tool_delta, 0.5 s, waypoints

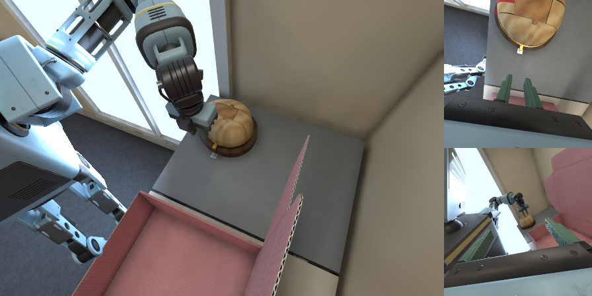R -502 273 -130, 64 7 77, 74 21 -64, 110. L -96 529 358, 3 100 6, 91 0 -43, 26. Base. Camera 1596, -6 86 50, 100 6 0

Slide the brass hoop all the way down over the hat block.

R500500500500500500500 L494500496500500500500 B500500500
